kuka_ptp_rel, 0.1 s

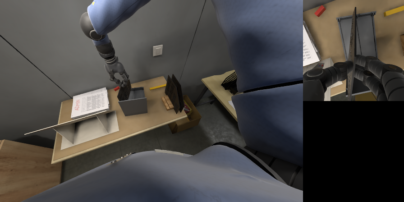R joints 118 -1 -118 105 -60 20 -68, 640 156 1211, 1 -8 -100, -15 -99 7, 0, tips 0 -10 176, 15 10 178, -15 9 177. Torso joints 926. Base. Head -5 56. Camera 129 -8 1729, 55 -5 -83, -9 -100 0

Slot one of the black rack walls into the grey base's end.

PTP_REL {A1 0.01, A2 -0.91, A3 -0.47, A4 -1.40, A5 0.69, A6 1.52, A7 -4.15}
